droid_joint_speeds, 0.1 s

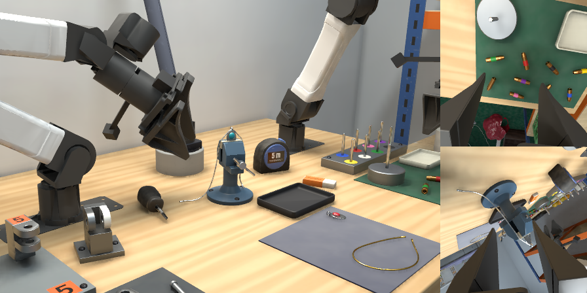R joints 85 -57 155 32 115 48, 121 -89 95, 49 65 -58, -54 75 39, 51. L joints 0 26 73 82 89 -2, 398 297 120, -2 -2 -100, 4 100 -2, 75. Camera 756 -639 335, -68 68 -28, 70 71 2

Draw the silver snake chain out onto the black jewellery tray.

[-0.23, 0.20, 0.14, -0.34, -0.22, -0.29, 0.52, 0.00, 0.00, 0.00, 0.00, 0.00, 0.00, 0.00]
